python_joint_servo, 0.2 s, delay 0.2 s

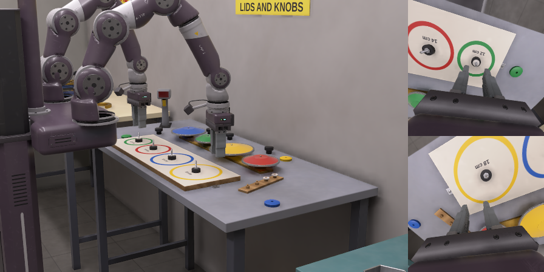R joints 19 20 30 102 0 28 -5, 397 -306 85, 0 0 -100, 25 97 0, 34. L joints -1 14 30 115 -1 20 5, 363 187 84, 0 0 -100, -6 100 0, 33. Torso joints 623. Base. Camera -447 -1621 512, 50 83 -24, 86 -52 -1
right.servo_j([0.336, 0.349, 0.518, 1.785, 0.005, 0.488, -0.091])
right.gripper.move(0.034)
left.servo_j([-0.009, 0.245, 0.532, 2.007, -0.014, 0.355, 0.079])
left.gripper.move(0.033)
torso.move(0.623)
base.move(0.000, 0.000, 0.000)

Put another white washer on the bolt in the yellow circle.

right.servo_j([0.450, 0.622, 0.381, 1.435, -0.004, 0.702, -0.313])
left.servo_j([-0.010, 0.243, 0.532, 2.008, -0.015, 0.355, 0.081])
